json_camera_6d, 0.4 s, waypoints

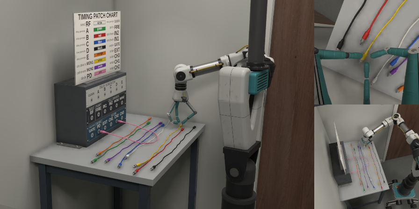R 116 118 2101, -2 97 26, -94 -11 32, 24, tips 0 -18 167, 16 9 168, -16 9 168. Base. Camera 656, 2 -97 -26
{"arm": {"position": [0.116, 0.118, 2.101], "rotation": [-0.332, 0.240, -0.912, -0.943, -0.106, 0.316], "gripper": 0.024, "thumb": [0.000, -0.018, 0.167], "index": [0.016, 0.009, 0.168], "middle": [-0.016, 0.009, 0.168]}, "base": [0.000, 0.000, 0.000]}

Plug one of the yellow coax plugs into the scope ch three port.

{"arm": {"position": [0.115, 0.138, 2.105], "rotation": [-0.333, 0.241, -0.912, -0.943, -0.108, 0.316], "gripper": 0.024, "thumb": [0.000, -0.019, 0.168], "index": [0.016, 0.009, 0.167], "middle": [-0.016, 0.009, 0.168]}, "base": [0.000, 0.000, 0.000]}
